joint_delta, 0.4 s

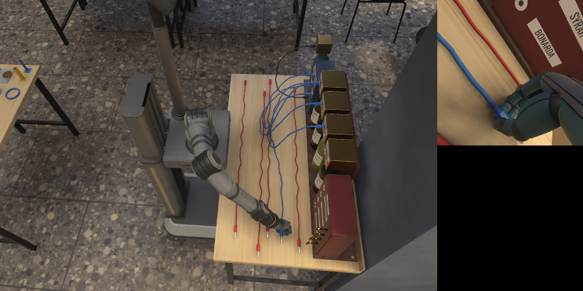R joints 79 67 35 95 1 1 -74, 428 -328 13, 0 -15 -99, 100 0 0, 9, tips 13 29 104, 17 51 105, 3 51 105. Torso joints 577. Base. Camera 270 -793 1476, -9 52 -85, 100 8 -5

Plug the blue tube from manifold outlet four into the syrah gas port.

R517419523530483583489491t502519492i499486494m500493497 B500500500
